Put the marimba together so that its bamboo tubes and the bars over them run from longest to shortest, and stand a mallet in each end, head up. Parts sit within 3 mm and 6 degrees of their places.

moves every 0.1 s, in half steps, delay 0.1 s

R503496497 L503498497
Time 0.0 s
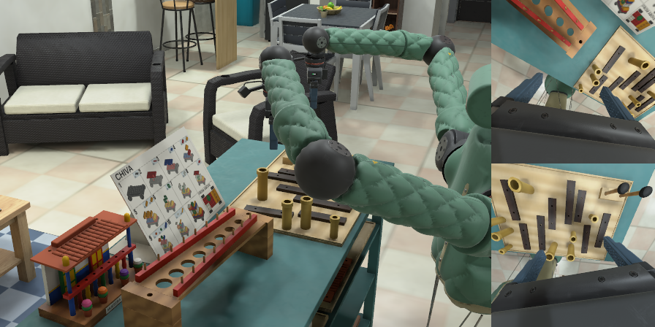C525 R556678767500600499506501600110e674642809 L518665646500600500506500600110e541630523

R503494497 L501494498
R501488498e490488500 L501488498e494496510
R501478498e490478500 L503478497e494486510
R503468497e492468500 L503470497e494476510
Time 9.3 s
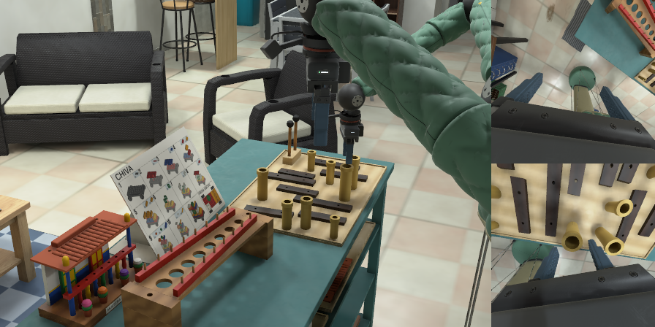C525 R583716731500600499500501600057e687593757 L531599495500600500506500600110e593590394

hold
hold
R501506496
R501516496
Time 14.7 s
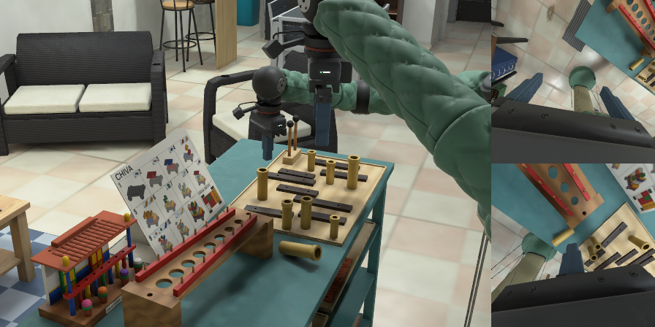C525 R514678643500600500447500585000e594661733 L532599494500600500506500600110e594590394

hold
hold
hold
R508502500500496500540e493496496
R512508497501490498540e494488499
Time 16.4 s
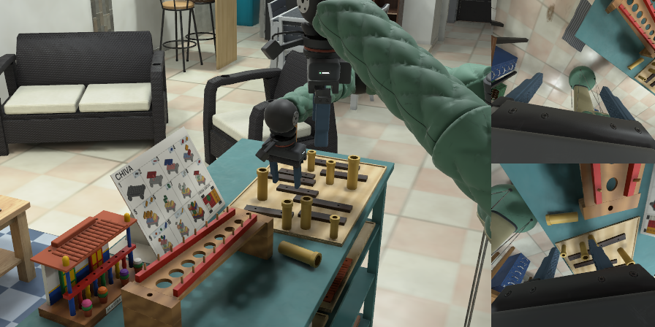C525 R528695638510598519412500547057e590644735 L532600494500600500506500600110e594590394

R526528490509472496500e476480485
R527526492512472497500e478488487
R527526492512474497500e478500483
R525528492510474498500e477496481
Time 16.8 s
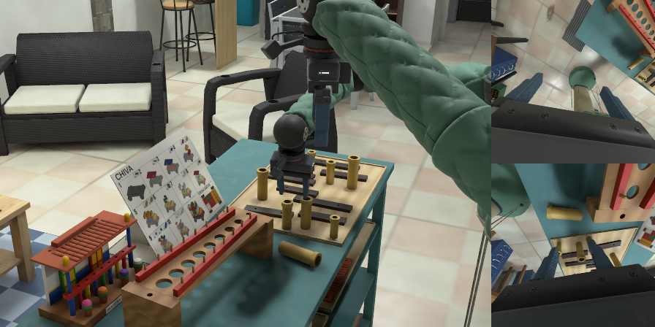C525 R533702636508596528404500528057e587641732 L532600494500600500506500600110e594590394

R523528493510472498500e475484481
R523528493512472497500e473486480
R525528492512474499500
R524526490510474500500
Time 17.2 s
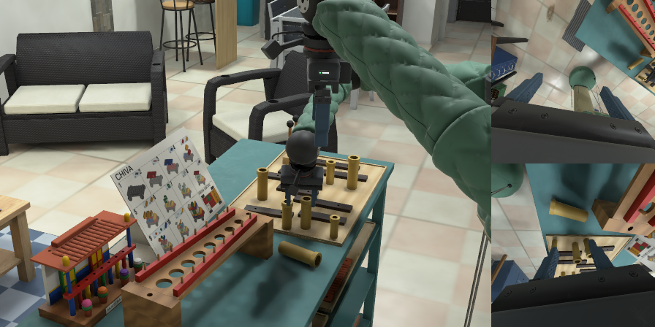C525 R538709634503593538400500507057e583638729 L532600494500600500506500600110e594590394

R524528490510474500500e475492479
R522530491511472502500e469480474
R522526491511472502500e472486476
R522526491511474502500
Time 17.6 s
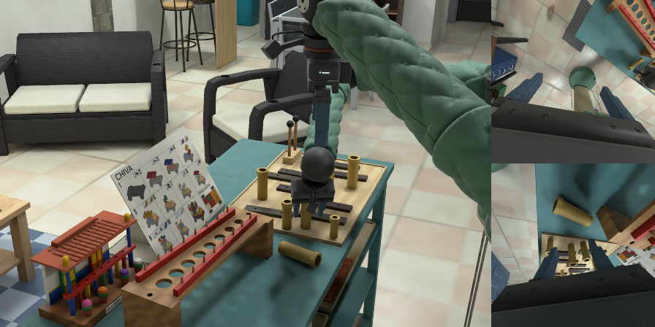C525 R542715632494589545401500487057e578636725 L532599494500600500506500600110e594590394

R522528491511474504500
R522528491509472504500
R522528491509472504500
R522526491509474504500
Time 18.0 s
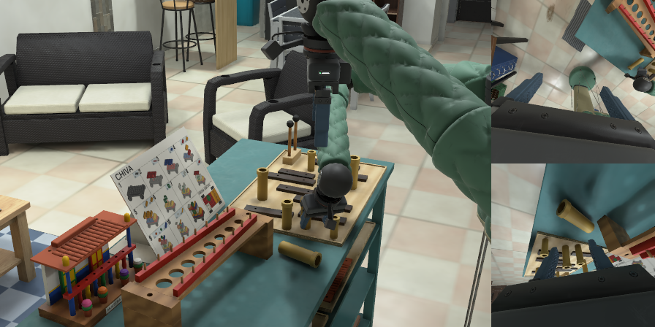C525 R547722629482585550406500467057e574638721 L532600494500600500506500600110e594590394

R522528489509474504500
R522528489510472506500
R522528489510472506500
R520526489510474506500
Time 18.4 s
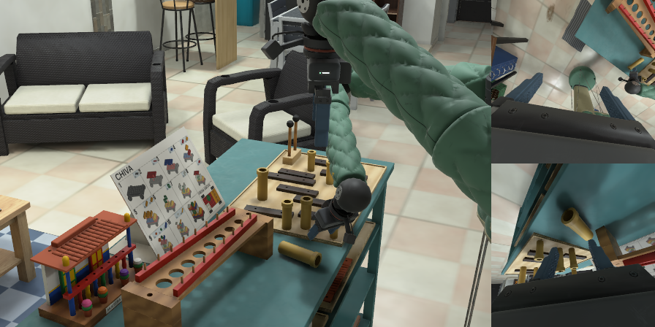C525 R551728627469580551415500448057e570641717 L532599494500600500506500600110e594590394

R522526489510474506500e477508472
R522528487508472508500
R520526489506474509500
R518524490506478507500e495528489
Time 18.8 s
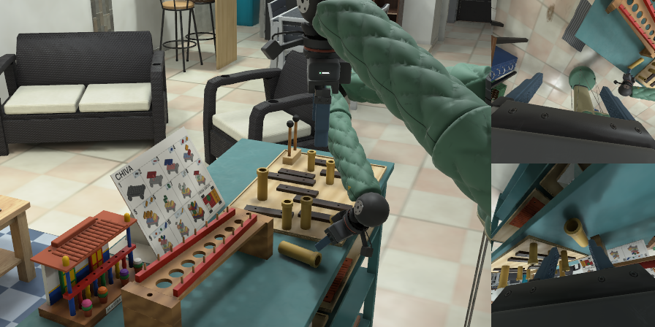C525 R555734624455575549427500432057e566643712 L532599494500600500506500600110e593590394

R513518495505482505500e501524494
R506518501503486503500
R496520507503492503500
R490524510
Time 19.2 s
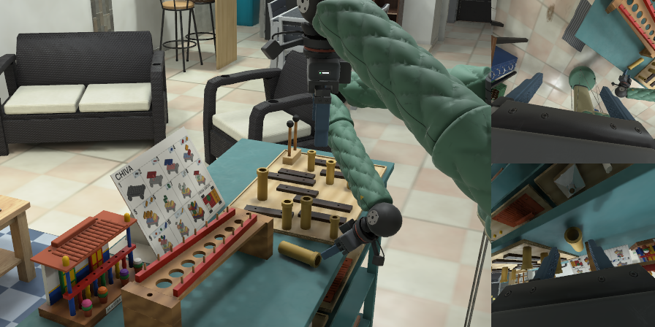C525 R558739623445571544437500422057e565647710 L532599494500600500506500600110e593590394

R494516508
hold
hold
hold
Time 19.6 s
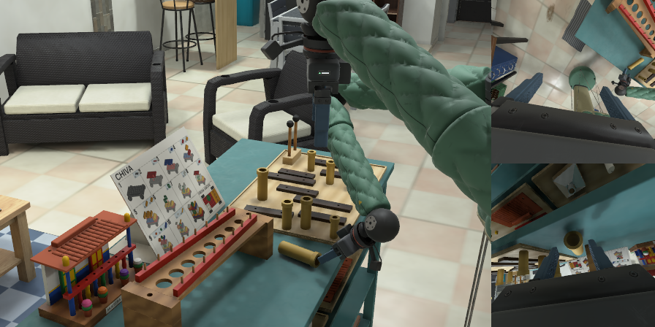C525 R556743624444570544438500421057e566648710 L531600494500600500506500600110e593590394

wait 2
R501498504
hold
R503498503
hold
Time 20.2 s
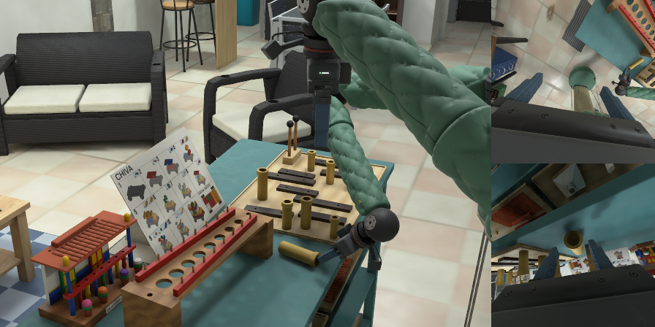C525 R556743624444570544438500421057e566648710 L532600494500600500506500600110e593590394

hold
R495506505498498500500
R488514511
R487518513
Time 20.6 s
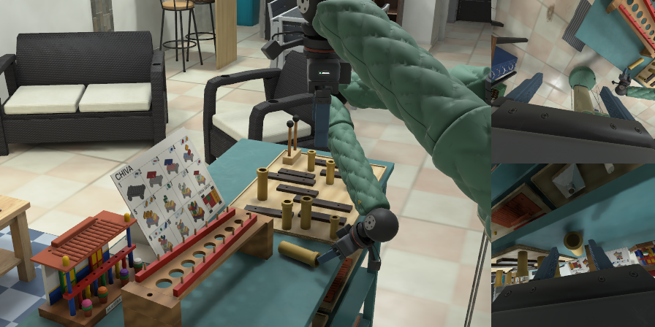C525 R555744625444571543439500421057e566648711 L532600494500600500506500600110e593590394

R487518513
R487518513
R487516513
R489516513
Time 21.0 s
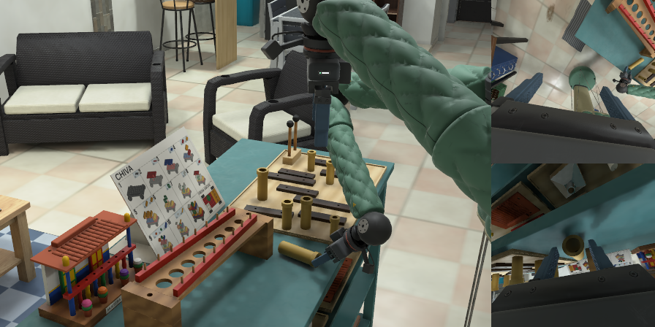C525 R552748627444571543439500421057e568649712 L532600494500600500506500600110e593590394

R490514510
hold
R500500502
R502498501500500500460
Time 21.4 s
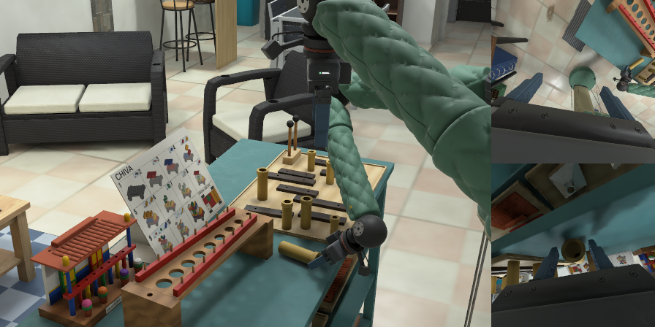C525 R550751629444571543439500421057e568649713 L532600494500600500506500600110e594590394

R502498501500500500460
R502498501500500500460
R502498501500500500460
R502498501500500500490
R502498501500500500490
R502498501500500500490
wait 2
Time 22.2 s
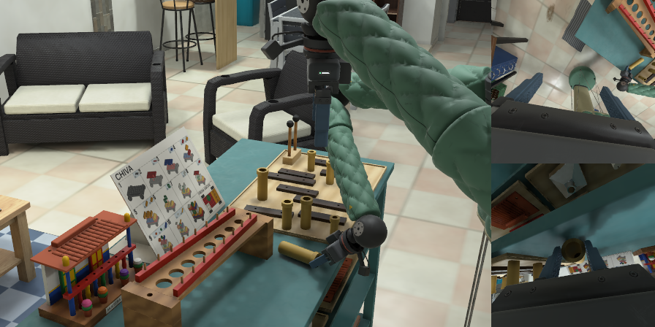C525 R550751629444571544439500421044e568649713 L532600494500600500506500600110e593590394

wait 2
R502482501
R502462501498500499500
R502434501494504493500e508456519
R504414501491508490500e515444527
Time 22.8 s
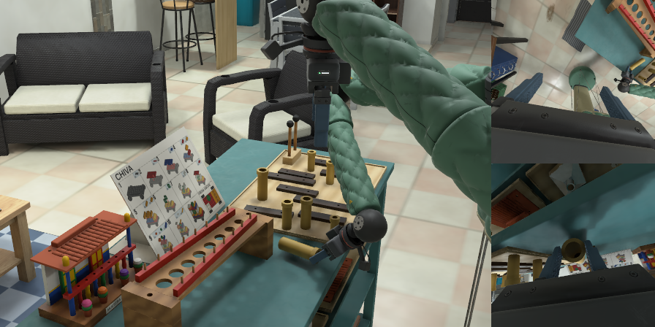C525 R550746629445572543439500421044e569647714 L531600494500600500506500600110e593590394

R501404498487512487500e523440536
R499406496484514483500e526442533
R495410495483514481500e526444531
R490414492484514483500e519448520
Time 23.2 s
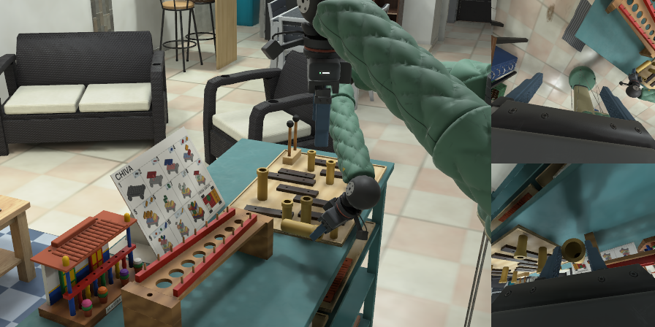C525 R550726628458582539432500427044e574634722 L532599494500600500506500600110e594590394

R485418487484514483500
R480424484484514483500
R475426481482514484500
R471434480480514486500
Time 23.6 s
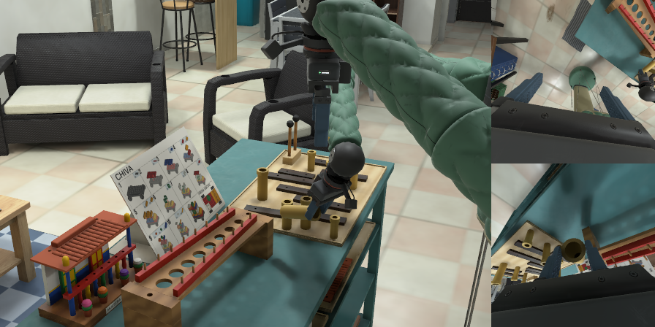C525 R545709625473591532424500435044e578624726 L531599494500600500506500600110e593591394

R466436475480514486500
R461440472480514486500
R458448469480514486500e487484489
R453452466480514486500e482486486
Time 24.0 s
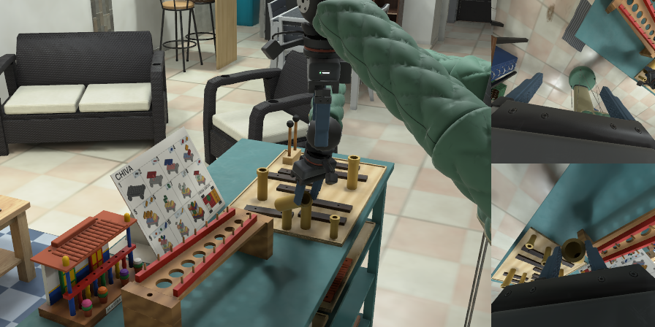C525 R537696619486597520418500443044e579619727 L532599494500600500506500600110e593591394

R446454463481514488500e477492479
R442460462479514488500e476502477
R437462459479514490500e471508472
R432466456477514491500e468508468
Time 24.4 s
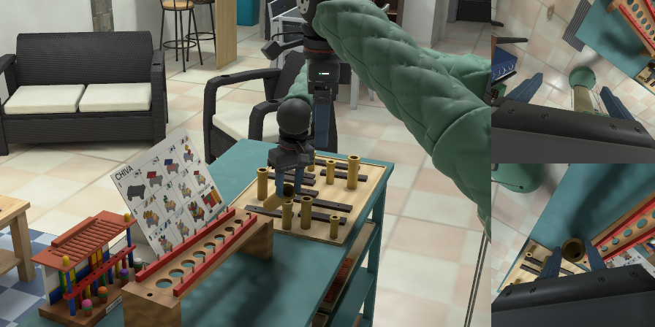C525 R525687610497600506412500453044e575616723 L531600494500600500506500600110e594590394

R430472453477514491500
R422474448477514491500
R418476445477514491500
R415480444478516493500
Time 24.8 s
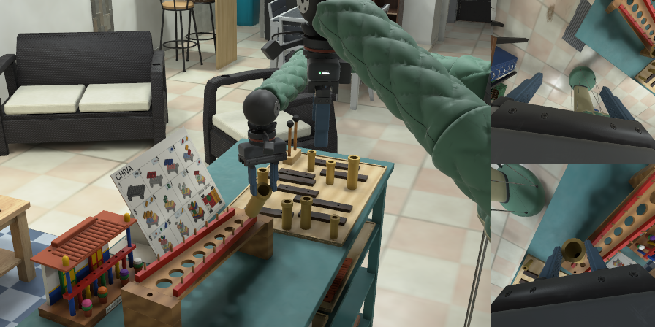C525 R508681599505599490407500462044e569618716 L532600494500600500506500600110e594590394

R418482445478516493500e457520446
R418480445476514495500
R416478446476514495500
R414478446476514495500
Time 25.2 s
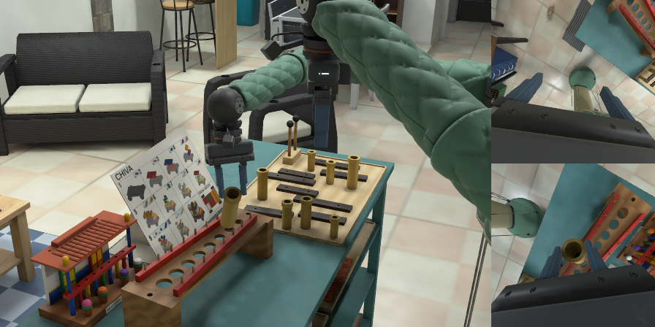C525 R489677586508596472404500472044e560622706 L531600494500600500506500600110e593590394

R414480446476514495500e458528436
R416480446475514498500e460528433
R413480444475516498500e461530431
R416480446477516497500
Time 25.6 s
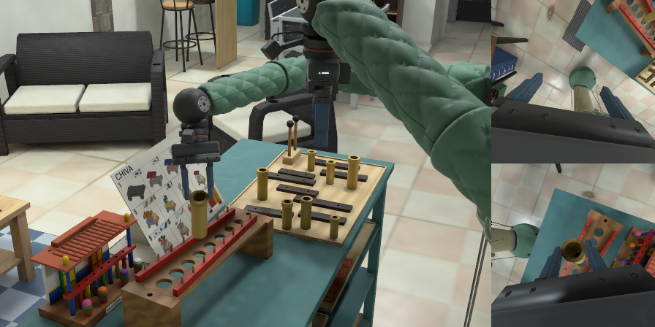C525 R470673574509589454402501483044e553627694 L531599494500600500506500600110e594590394

R423488452477514499500
R435492460480512501500
R454512472480512501500
R473534482482512500500e494548473
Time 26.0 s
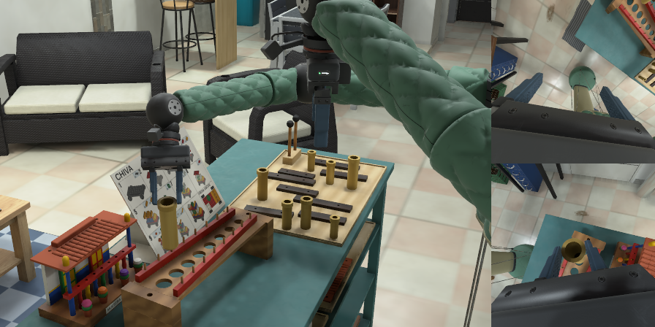C525 R453671563505580440400500492044e547633682 L531600494500600500506500600110e593590394

R490560492484510500500e500560484
R500578498487508499500e503564487
R502570501492504500500
R502544500
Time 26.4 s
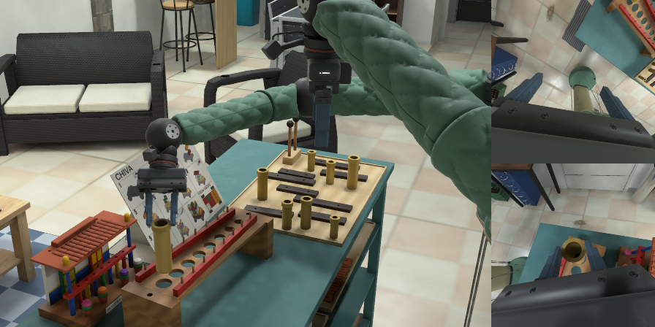C525 R451685562501573432400501499044e548644682 L532600494500600500506500600110e594590394

R502520500
R504504501
hold
hold
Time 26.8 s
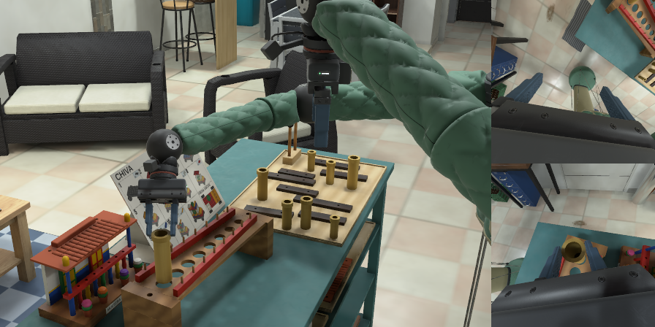C525 R451690561501572431400500499044e548648682 L531600493500600500506500600110e594590394

hold
hold
R499504502
R497510503
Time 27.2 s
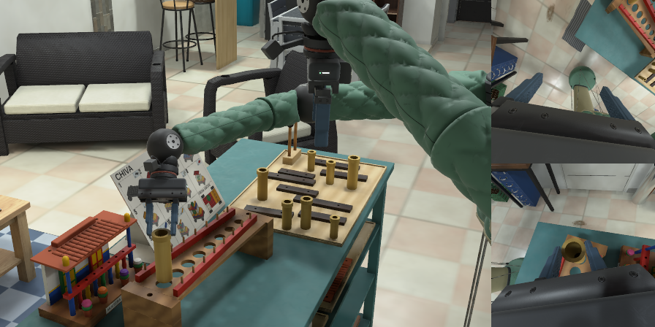C525 R451690561501572431400500499044e548648682 L532599494500600500506500600110e594590394

R499508502
R501502504
R503502503 L505496503
R503504503
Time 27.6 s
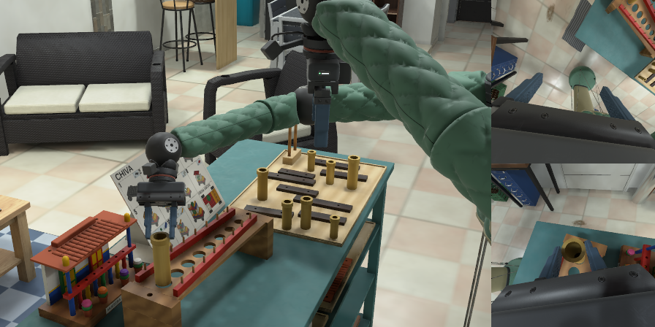C525 R450692561501573431400500499044e548649681 L531600494500600500506500600110e594590394

R502506501
R502506501
hold
hold
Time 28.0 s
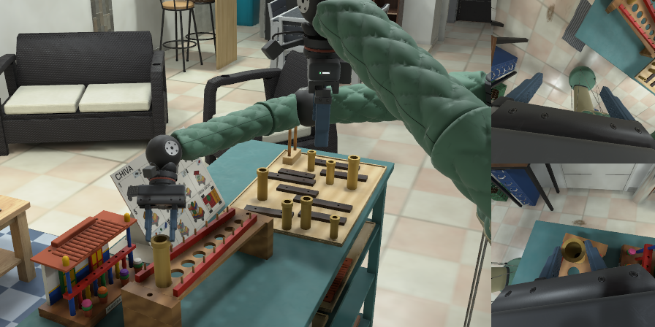C525 R450694561501573431400500499044e548650681 L532600494500600500506500600110e594590394

hold
hold
hold
R505496503
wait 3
R502508501
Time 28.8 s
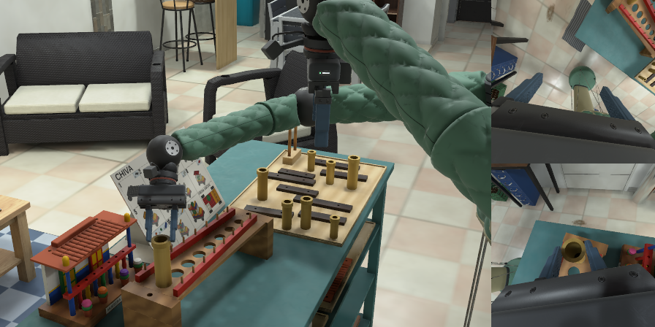C525 R450694562501573431400500499044e548650681 L532600494500600500506500600110e594590394

R502524501
R502546501e494524475
R502562501
R502570501
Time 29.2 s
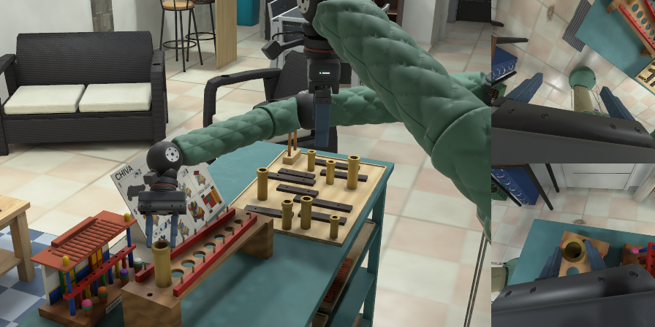C525 R450700561501572431400500499044e549653680 L532600494500600500506500600110e594590394

R504572501
R504564501e497538470
R504552501
R502536501
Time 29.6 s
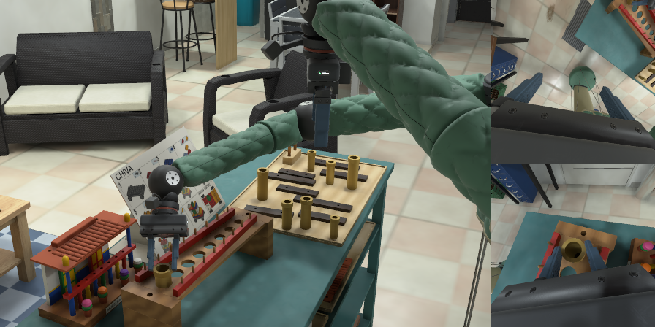C525 R450716561501572431400500499044e550661678 L532600494500600500506500600110e594590394

R502522501500500500510
R502508501500500500506
hold
hold
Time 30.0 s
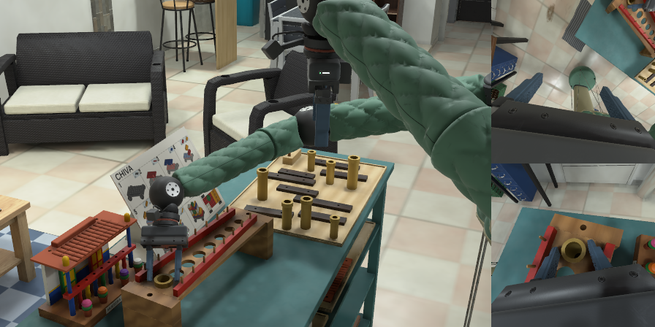C525 R450722561501572431400500499054e550664677 L532599494500600500506500600110e594590394

hold
hold
R503486512
R503470524
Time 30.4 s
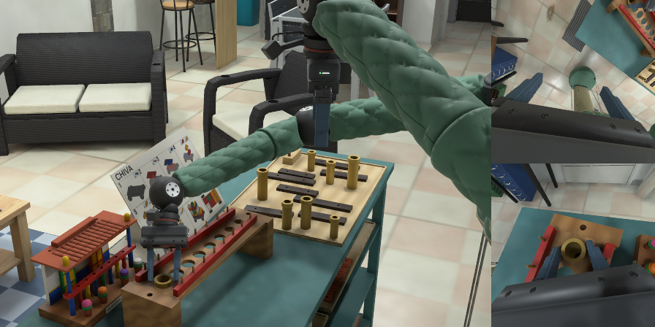C525 R450722561501573431400500499050e550664677 L532600494500600500506500600110e594590394

R502442534502502501500
R505422538504504501505e496456519
R513418540506504501500
R526432543508506500500
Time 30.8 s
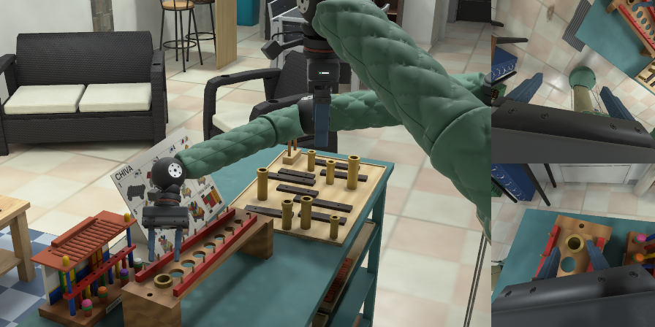C525 R450709569499574433400500501050e551658683 L532599494500600500506500600110e594590394

R545466560510506500500
R559488579510506500500e534482566
R568500589510508498500e544484574
R571502592510508498500e548486573
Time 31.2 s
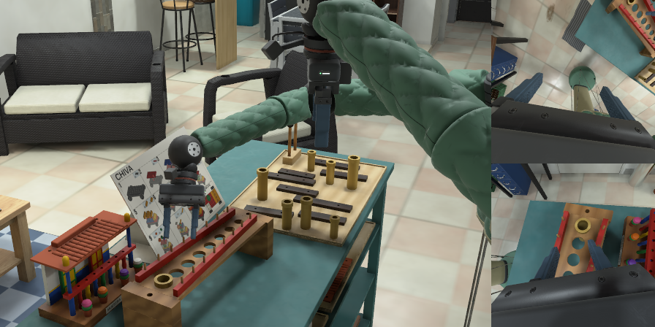C525 R461703582496579439400500506055e557650698 L532600494500600500506500600110e594590394

R570504591510506500500e551488570
R570504589510506500500e552488566
R570502589510506498500e553488562
R570502591510506498500e557488561
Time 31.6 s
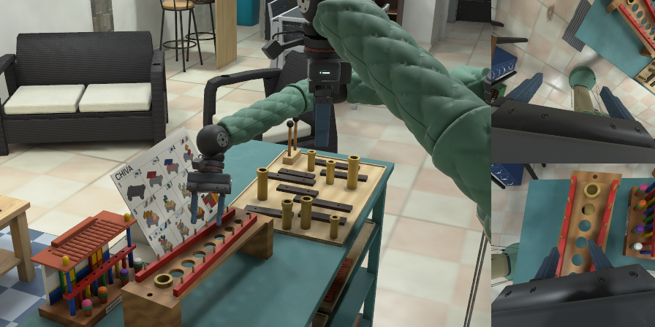C525 R475704602493583445401499512055e570645716 L532599494500600500506500600110e594590394

R570504591510506498500e561486560
R570504591510506498500e562488555
R570504591510506498500e566488555
R570504591510506498500
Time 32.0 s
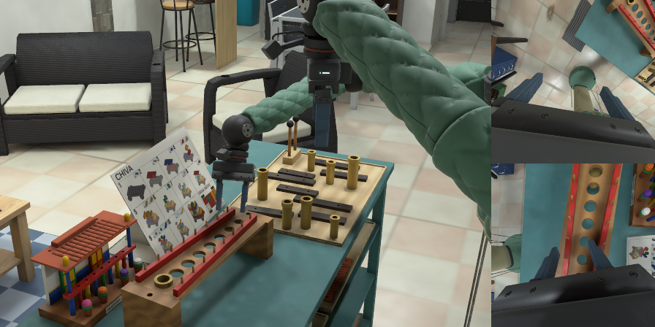C525 R490705621491587452401499517055e586641732 L532599494500600500506500600110e594590394

R571504592509506496500
R570502591510506498500
R570502589510508498500e571486541
R569502587509508496500e570484537
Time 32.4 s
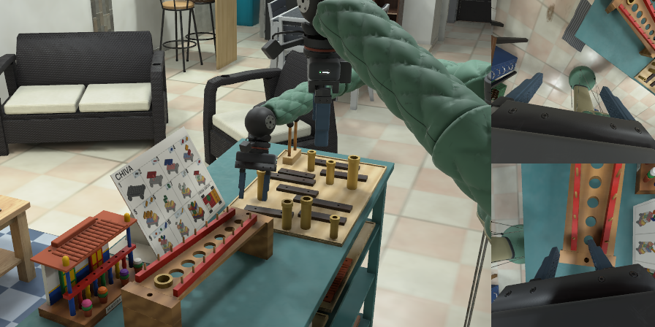C525 R505707641490590458402499522055e604638744 L532599494500600500506500600110e594590394

R569502587509506496500e574488534
R569504587510506498500e575488532
R570504589512506497500
R570502589511506495500
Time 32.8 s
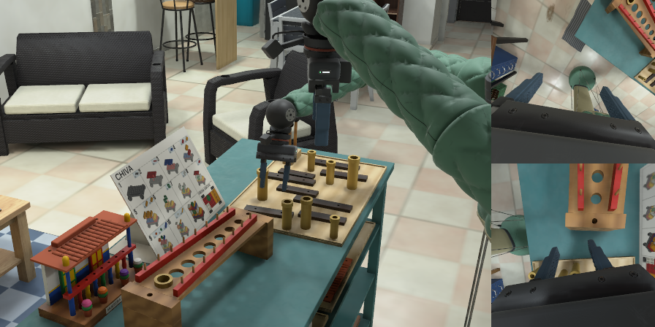C525 R520708660490593466404500527055e623634753 L532600494500600500506500600110e594590394

R569500587509506496500
R571502586509508496500
R572502588510508498500
R572502588510506498500
